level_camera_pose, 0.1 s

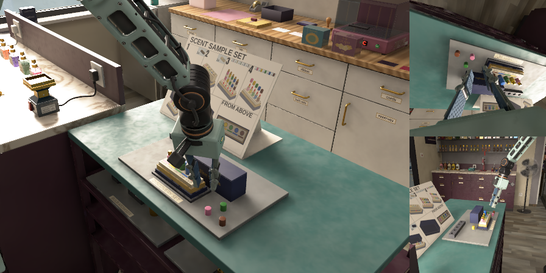R 4 538 733, 9 94 31, -96 0 28, 28. Camera 645, 0 50 87, 100 -1 0
R501635433509594531404500528028

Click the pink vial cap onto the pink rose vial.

R502643430511595530405500532028
